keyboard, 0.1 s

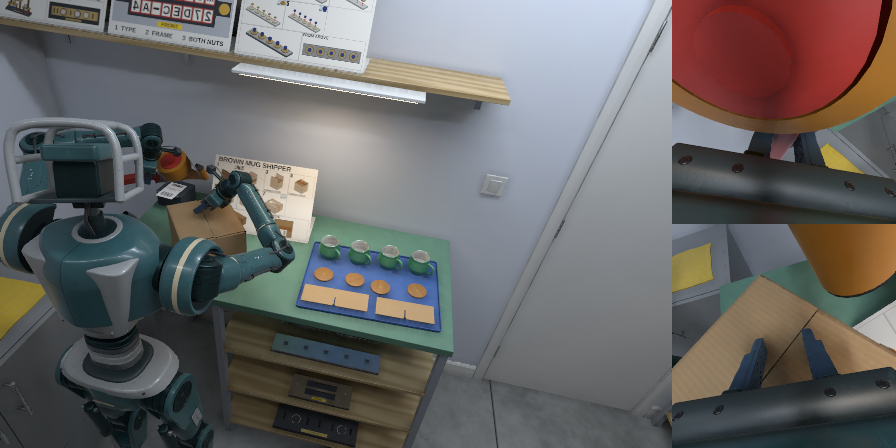R -391 884 1248, -71 68 18, 24 0 97, 42. L -577 811 1291, -29 92 27, 18 33 -93, 22. Base. Camera 1104, 6 59 81, 100 -10 0

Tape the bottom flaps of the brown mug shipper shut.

L> d4 r23 w3 i3 e6 j1 x22
